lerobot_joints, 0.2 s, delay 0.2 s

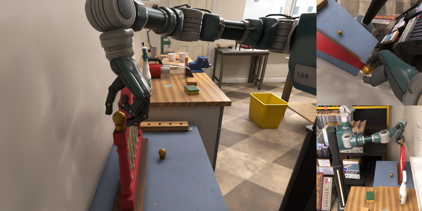R joints 97 13 -89 58 103 -97 -121, 641 -19 1094, 48 -7 -87, -84 24 -48, 39, tips 15 20 124, 23 73 126, 6 74 126, -10 40 66, -22 39 60. Torso joints 745. Base. Camera 653 389 1295, -23 -88 -41, -97 25 -1
{"j1.pos": 96.8, "j2.pos": 13.4, "j3.pos": -89.2, "j4.pos": 57.7, "j5.pos": 102.8, "j6.pos": -96.7, "j7.pos": -120.7, "grip.pos": 40, "thumb_x.pos": 15.0, "thumb_y.pos": 19.8, "thumb_z.pos": 124.3, "index_x.pos": 23.3, "index_y.pos": 73.3, "index_z.pos": 125.9, "middle_x.pos": 6.1, "middle_y.pos": 73.6, "middle_z.pos": 125.5, "ring_x.pos": -10.1, "ring_y.pos": 40.4, "ring_z.pos": 65.7, "little_x.pos": -21.7, "little_y.pos": 38.8, "little_z.pos": 59.7, "t1.pos": 744.6, "forward.pos": 0.0, "left.pos": 0.0, "turn_left.pos": 0.0}

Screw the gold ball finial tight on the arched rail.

{"j1.pos": 97.1, "j2.pos": 13.5, "j3.pos": -89.8, "j4.pos": 57.8, "j5.pos": 99.6, "j6.pos": -102.7, "j7.pos": -163.9, "grip.pos": 41, "thumb_x.pos": 15.0, "thumb_y.pos": 19.7, "thumb_z.pos": 124.3, "index_x.pos": 23.3, "index_y.pos": 73.3, "index_z.pos": 125.9, "middle_x.pos": 6.1, "middle_y.pos": 73.5, "middle_z.pos": 125.6, "ring_x.pos": -10.2, "ring_y.pos": 40.4, "ring_z.pos": 65.8, "little_x.pos": -21.4, "little_y.pos": 38.7, "little_z.pos": 59.8, "t1.pos": 745.0, "forward.pos": 0.0, "left.pos": 0.1, "turn_left.pos": 0.0}
